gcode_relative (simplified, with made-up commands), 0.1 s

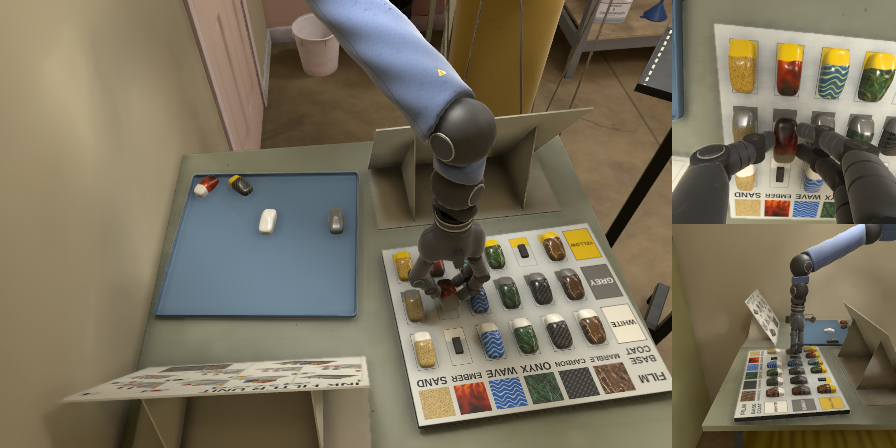R 870 -353 69, 9 4 -100, -11 99 3, 23, tips 0 -21 176, 15 24 177, -15 25 179. Base. Camera 1343 -518 886, -61 -4 -79, 2 100 -6

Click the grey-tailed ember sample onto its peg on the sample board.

G91 G1 X-0.1 Y-0.5 Z2.8 A-0.2 B0.0 C6.6 S8.1
